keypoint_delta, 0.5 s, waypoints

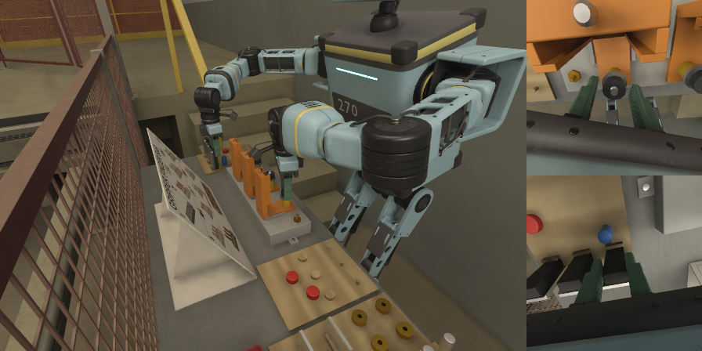R -202 475 968, 1 100 0, 40 0 -91, 29. L 47 453 657, 1 100 -1, -9 1 100, 42. Base. Camera 546, -2 52 85, 100 4 0

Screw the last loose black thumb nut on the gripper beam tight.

R500475497512500474488501527 L501482497499500501502500501 B500500500
